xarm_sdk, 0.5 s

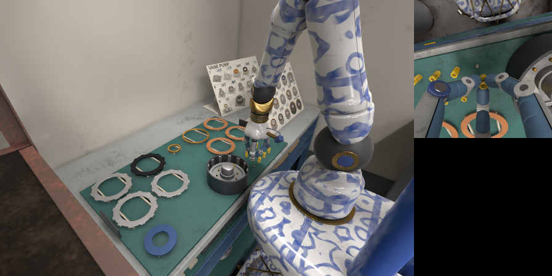R 316 -103 83, 0 -1 -100, 67 75 0, 8, tips 0 -12 146, 11 6 146, -10 6 147. Base. Camera 40 482 562, 55 -63 -54, -76 -65 -1
arm.set_servo_cartesian([315.6, -103.1, 82.7, -179.8, 0.5, 138.2])
arm.set_gripper_position(45)
arm.move_thumb(0.0, -11.5, 146.3)
arm.move_index(10.6, 5.7, 146.3)
arm.move_middle(-10.3, 5.7, 146.6)
base.move(0.0, 0.0, 0.0)

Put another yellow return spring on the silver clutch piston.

arm.set_servo_cartesian([327.6, -27.0, 115.8, -175.0, 0.1, 137.8])
arm.set_gripper_position(0)
arm.move_thumb(0.0, -7.8, 144.6)
arm.move_index(5.1, 2.9, 143.7)
arm.move_middle(-4.4, 2.3, 143.7)
base.move(-0.1, -0.1, 0.0)
